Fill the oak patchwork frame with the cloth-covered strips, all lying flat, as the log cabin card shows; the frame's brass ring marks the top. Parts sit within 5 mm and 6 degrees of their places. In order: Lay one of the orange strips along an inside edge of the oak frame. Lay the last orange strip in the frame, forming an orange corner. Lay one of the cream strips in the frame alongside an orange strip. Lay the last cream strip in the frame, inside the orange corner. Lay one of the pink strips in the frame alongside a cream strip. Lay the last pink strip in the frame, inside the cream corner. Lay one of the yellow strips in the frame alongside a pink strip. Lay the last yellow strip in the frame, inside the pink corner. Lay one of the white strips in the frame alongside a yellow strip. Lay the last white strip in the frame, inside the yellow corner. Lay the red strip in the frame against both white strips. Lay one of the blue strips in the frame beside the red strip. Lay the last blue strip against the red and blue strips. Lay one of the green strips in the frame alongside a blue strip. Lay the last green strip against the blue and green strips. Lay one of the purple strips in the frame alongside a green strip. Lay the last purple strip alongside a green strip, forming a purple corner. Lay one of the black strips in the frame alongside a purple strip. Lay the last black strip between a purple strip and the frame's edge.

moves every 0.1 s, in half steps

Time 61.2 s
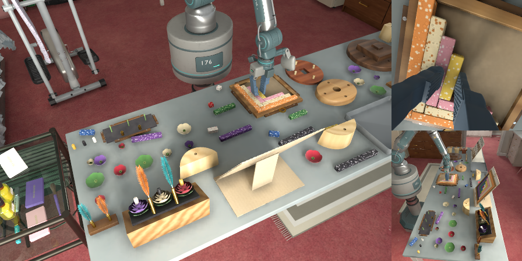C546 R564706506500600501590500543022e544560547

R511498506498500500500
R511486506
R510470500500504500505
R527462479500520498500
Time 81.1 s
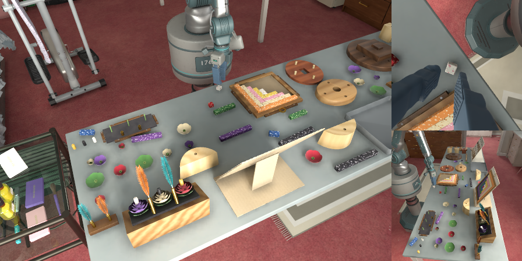C546 R522699523501600500548500588027e518546556

R504518499500508502500
R504536499500514502500
R504544499500512502500
R504540501
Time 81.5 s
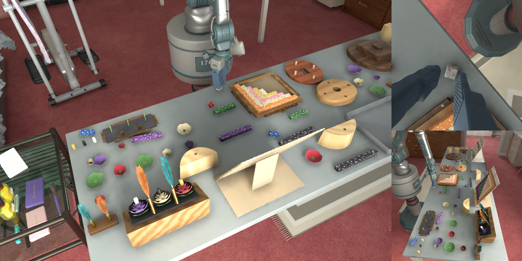C546 R522706522500600500554500584027e520550550

R505534503500502500500
R505526503500502500485
R503516504500504500500
hold
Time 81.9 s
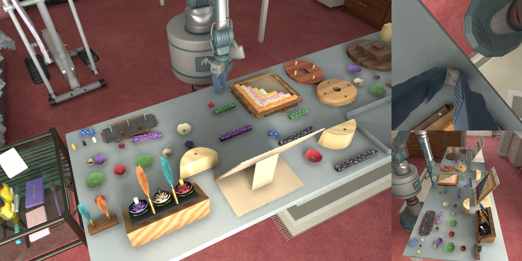C546 R522710523501600501554499584019e521554545

hold
R504496501498502502500
R512474500498496502500
R528448499498486502500
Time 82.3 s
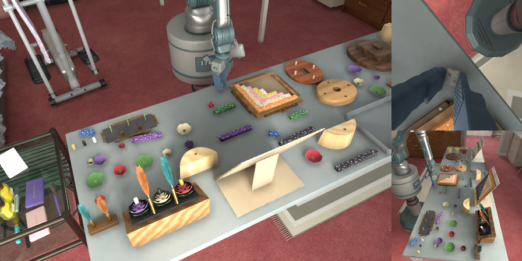C546 R523706522501600500551500586019e521552547

R560440495500468502500
R590448490500450502500
R609466486500440502500
R613480485502436500500
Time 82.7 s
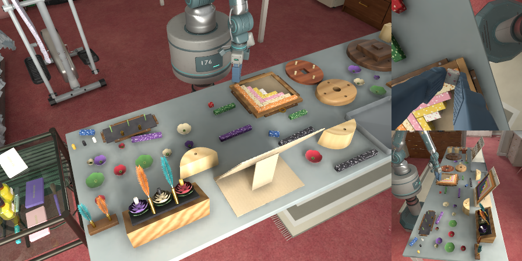C546 R541696520499600499518501598019e527546558

R613498485502434500500
R611512486502434500500
R604522489500440498500
R592524489500448498500
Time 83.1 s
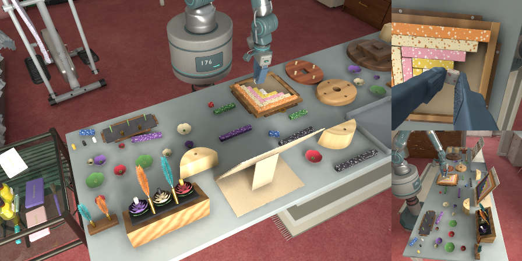C546 R563698517499600500473500596019e540551557

R568520492500460498500
R546516496500474498500
R524510498500488498500
hold
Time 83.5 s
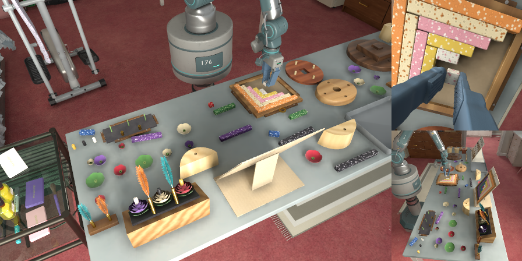C546 R571701516500600500458500591018e546555555

R502502502500498500500
hold
hold
R509514502
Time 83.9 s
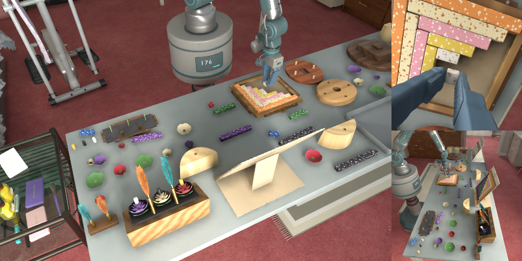C546 R571701516500600500457500590018e546555555

R511528502
R506538499
R496538499
R494526499
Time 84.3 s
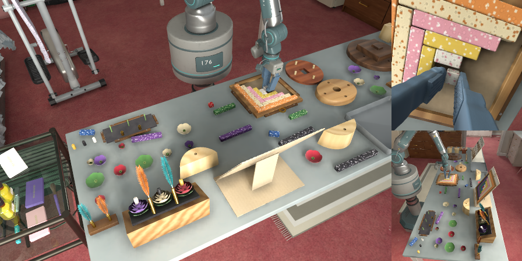C546 R571708516500600500457500590018e549559552

R498512502500500500510
R502504502500500500504
R502502502
R504494499
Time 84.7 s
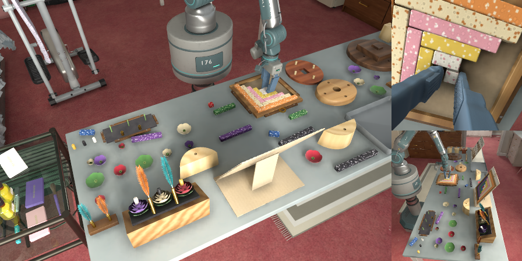C546 R571708516500600500457500590023e549560551

R504486497
R508488488
R512496479
R512502477
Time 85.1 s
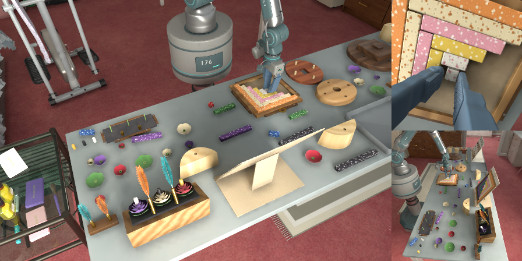C546 R572706512500600500457500590023e548560551

R511502484
R506502491
R506502497
hold
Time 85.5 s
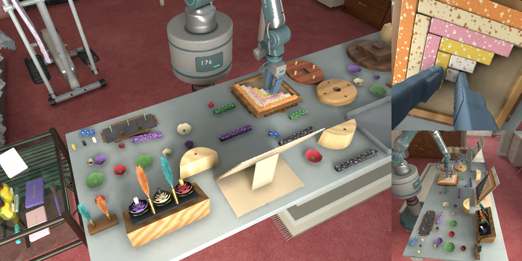C546 R573706510500600500457500590023e549561550

hold
R502502500
R501502504
R499502508
R498492511
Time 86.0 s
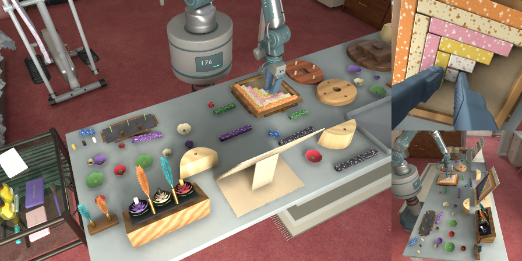C546 R573706511500600500457500590023e549560550

R498478509
R484466501500500502504
R456462492
R426466483
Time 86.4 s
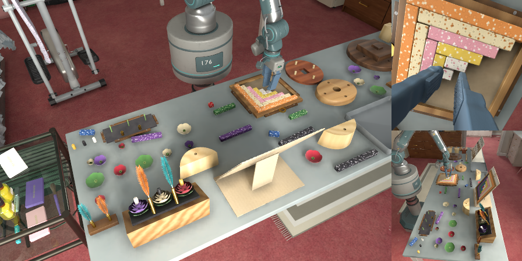C546 R569700511500600500457500590026e544556553

R407476480
R400486478
R398496478
R398500478498498502500
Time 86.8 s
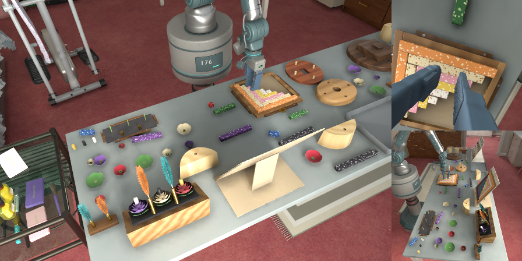C546 R551696506501600500457500590027e531551552

R398502476
R398504476
R398506478
R400510478
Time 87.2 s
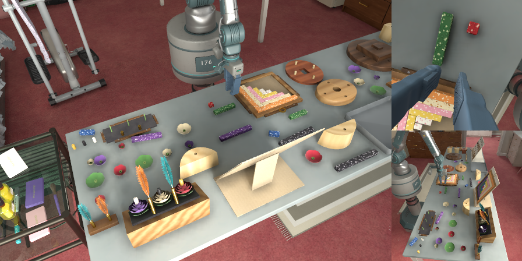C546 R527696500501600500456500590027e519550549

R407514478
R421516482
R445512488
R468506494
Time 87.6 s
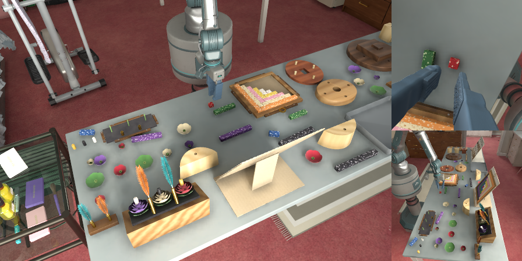C546 R510699496501600500456500590027e510552545

hold
hold
hold
R502522502500496502500
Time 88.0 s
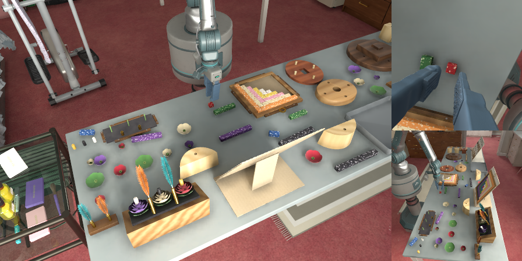C546 R509699495500600500456500590027e510552545

R502540502
R502546502
R502538502
R503532504
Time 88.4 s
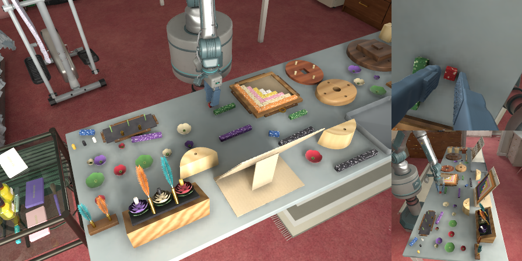C546 R509707495500600500455500589027e510557539

R503526504
R502514502
R502506502500498500500
hold
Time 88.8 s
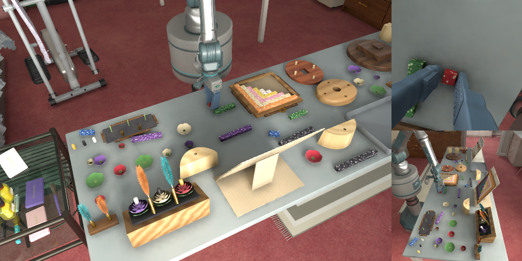C546 R509710495500600500455500589027e510559536

R502500502500500500486
R502500502
hold
hold
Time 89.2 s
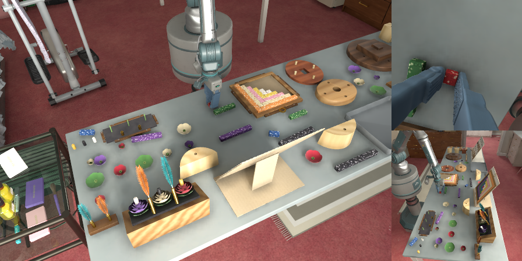C546 R509710495500600500454500589019e510559536

hold
hold
R509486504
R520460509
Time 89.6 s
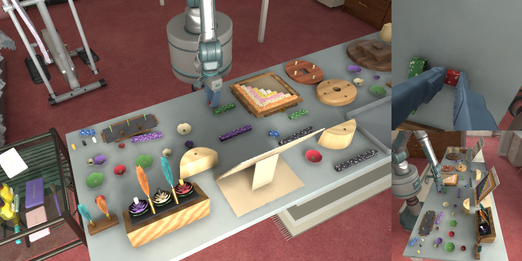C546 R509708496500600500454500589018e511558537

R542442519
R573442531
R597456539500502500500
R606472544
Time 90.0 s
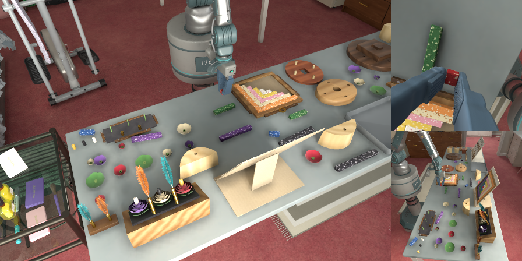C546 R525697502499600499455500589018e518550548

R608486543
R610496545502502498500
R610504547
R610510547
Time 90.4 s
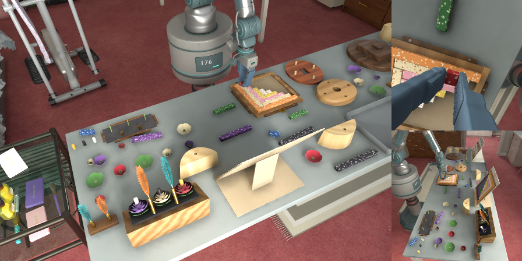C546 R546696511499600499456501590018e529549555

R608516545502502500500
R603524542
R588526537
R564522527
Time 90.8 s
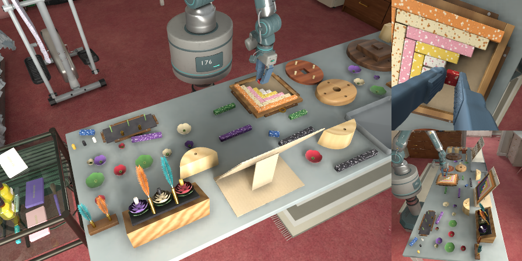C546 R564699519498600499457500590018e542552557

R540514517
hold
hold
hold
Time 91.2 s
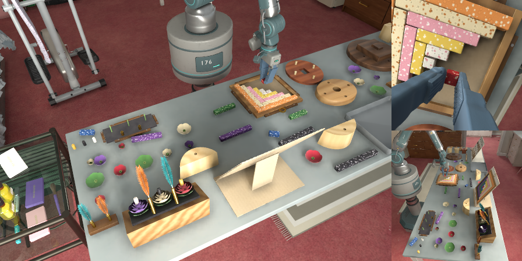C546 R569700521500600500457500590018e545554557

hold
R509516502500502500500
R513530504
R506540501
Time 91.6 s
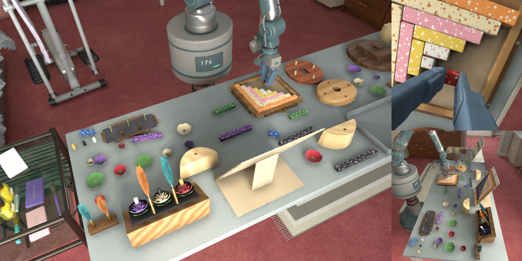C546 R570704521499600500457500591018e547556556

R498536498
R496526499
R498512500500500500510
R500506502500500500504
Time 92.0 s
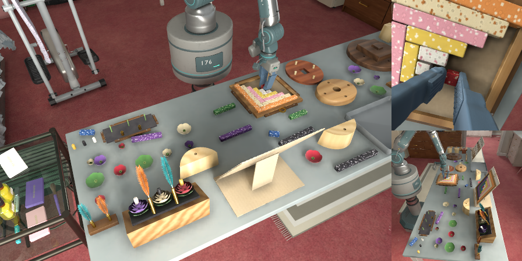C546 R569709520500600500458500591019e549559552

hold
hold
R504500501
R504492501
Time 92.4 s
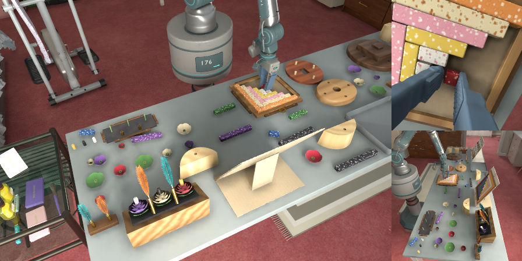C546 R569708520500600500458500591022e549559552

R504484499
R508488488
R512498479
R514502477
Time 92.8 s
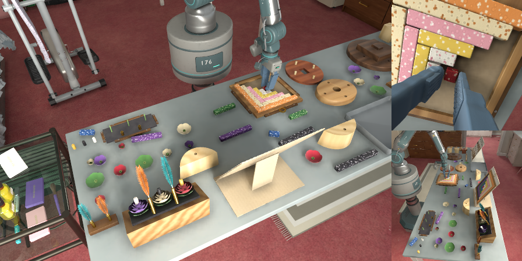C546 R571706517500600500458500591022e548558553

R509502484
R506502491
hold
R504502499
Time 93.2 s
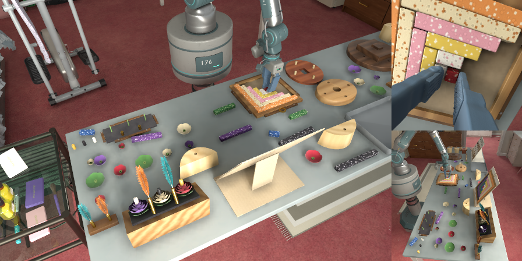C546 R571706515500600500458500591022e548559551

hold
hold
R501500506
R498498511
R498484511
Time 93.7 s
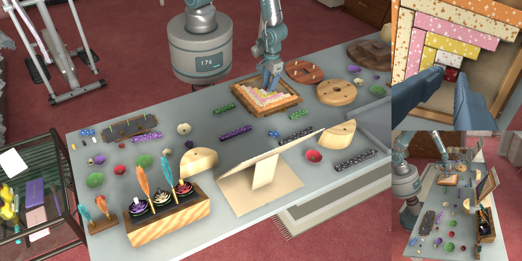C546 R571706516500600500458500591022e548559552

R498472502498500500505
R499464474500508500500
R499464439500516500500
R498472411500524500500
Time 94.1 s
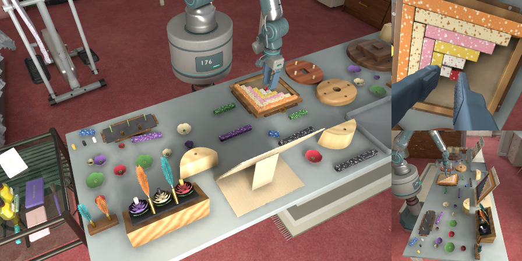C546 R571699510500600500462500593027e544556553

R498482401500526502500
R497492397500528502500
R499496394498528500500
R497500395498528500500
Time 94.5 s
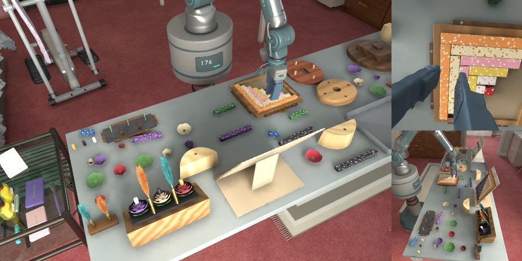C546 R570696488500600500482500598027e542562544

R497502397498528500500
R497506397498528500500
R497508397498528500500
R498512403498526500500
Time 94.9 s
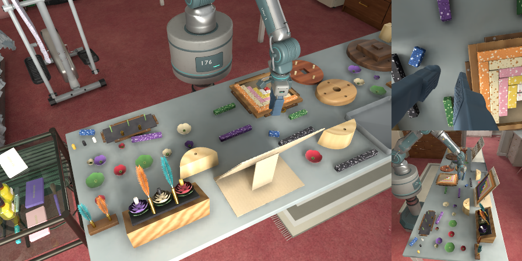C546 R570697466499600501502499600027e542573533

R498514411498522498500
R500512435498516498500
R500510457498512500500
R503506481
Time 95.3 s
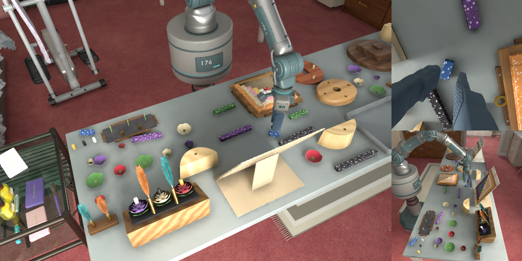C546 R569699452500600501514499599027e542583525

hold
R500500502
hold
hold
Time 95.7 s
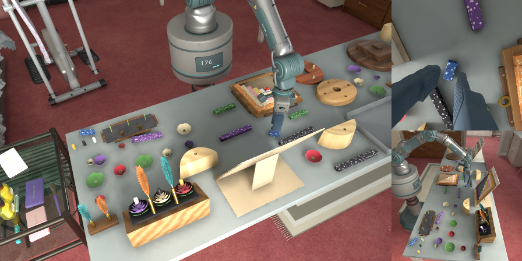C546 R569699450500600500516500599027e541583525

hold
R500520502500498500500
R498538500500496500500
R498546500
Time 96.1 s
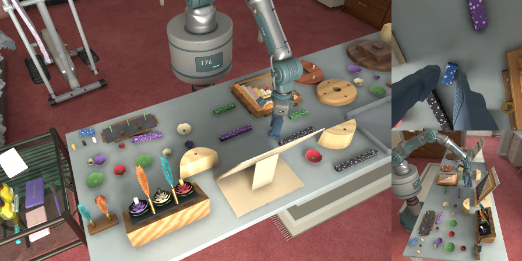C546 R569704450500600500514500599027e542586524

R500538500
R500532502
R500524502
R500516502
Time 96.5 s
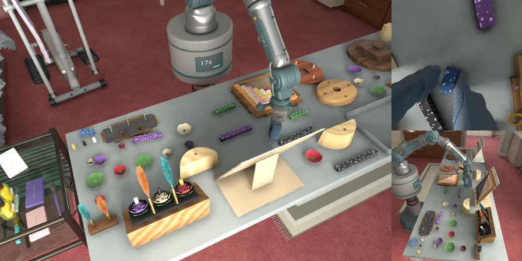C546 R569710450500600500514500599027e542589522

hold
hold
R502500502500500500485
hold
hold
